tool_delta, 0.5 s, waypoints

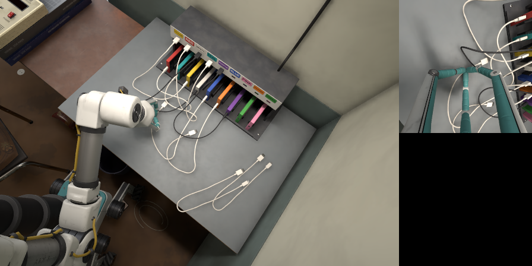R -96 828 324, 15 94 32, 98 -17 5, 1, tips 0 -6 199, 6 4 200, -6 4 199. Base. Camera 841, 8 95 31, 100 -8 0

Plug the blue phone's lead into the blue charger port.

R496498499500500501499t500506500i493496500m506496500 B500500500
